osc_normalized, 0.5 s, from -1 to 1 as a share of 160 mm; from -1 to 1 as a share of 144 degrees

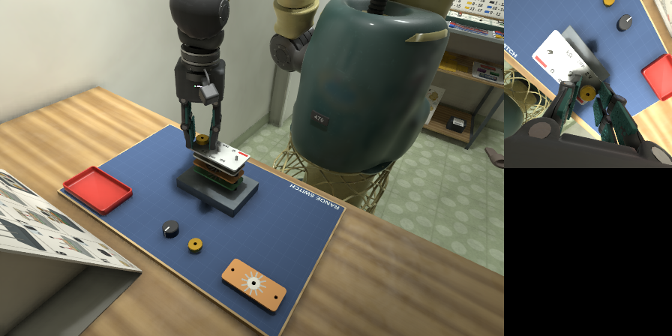R 608 -42 939, 0 0 -100, 69 -72 0, 32. Camera 927 346 1291, -59 -47 -65, -68 73 10

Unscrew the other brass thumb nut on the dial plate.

[-0.003, 0.005, 0.000, -0.001, -0.003, 0.124, 1.00]
